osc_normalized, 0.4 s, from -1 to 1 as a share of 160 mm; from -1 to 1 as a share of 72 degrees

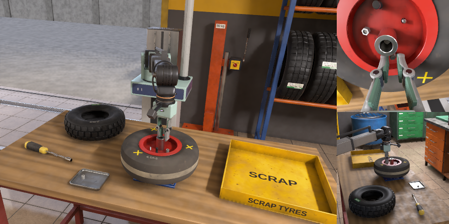R 793 242 135, 0 0 -100, -20 -98 0, 14. Base. Camera 1614 427 586, -90 -19 -39, -23 97 5

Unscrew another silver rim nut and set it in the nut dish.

[0.000, 0.000, 0.000, 0.002, 0.002, -0.698, 0.71, 0.000, 0.000, 0.000]
